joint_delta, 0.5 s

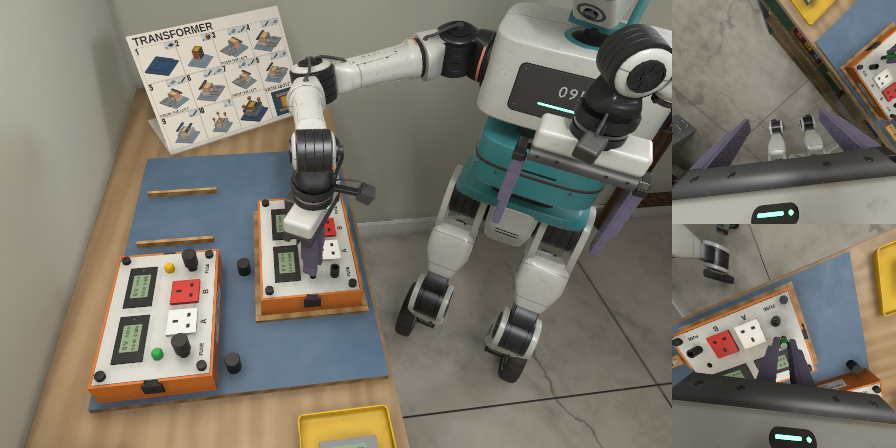R joints 79 48 -69 83 -99 102 -63, 527 -321 108, 0 0 -100, 100 9 0, 16. L joints 119 13 -92 80 -63 99 -111, 440 22 293, 0 0 -100, 0 -100 0, 128. Torso joints 320. Base. Camera 1001 -63 771, -63 -29 -72, -45 89 4

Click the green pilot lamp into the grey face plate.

R488503496503496487500491 B500500500
